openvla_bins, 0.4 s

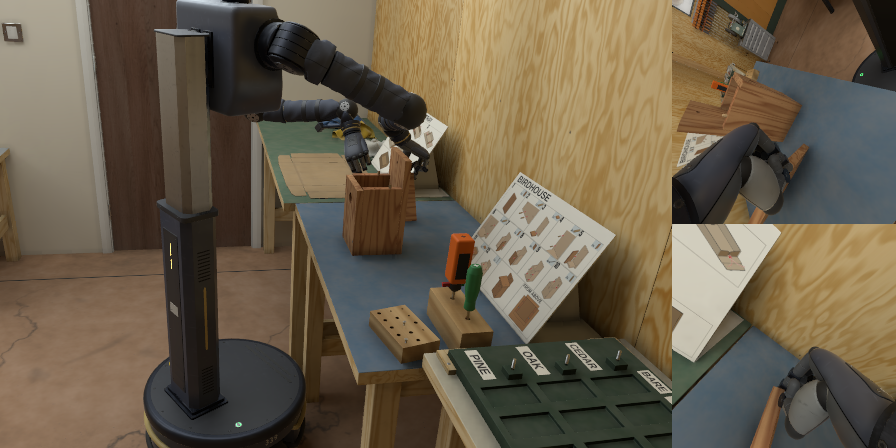R 258 -158 1922, -4 92 40, 98 -4 20, 0, tips 21 44 80, 17 49 125, 6 43 75, -10 40 66, -22 38 59. L 73 -154 1887, 29 85 43, 5 -46 88, 0, tips 21 -44 80, 17 -48 124, 6 -43 74, -10 -40 66, -22 -39 60. Base. Camera 723, 6 -92 -39

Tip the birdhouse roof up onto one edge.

136 133 92 128 128 128 0 128 128 128 128 128 128 128 128 128 128 128 128 128 128 128 135 133 92 128 128 128 0 128 128 128 128 128 128 128 128 128 128 128 128 128 128 128 128 128 128
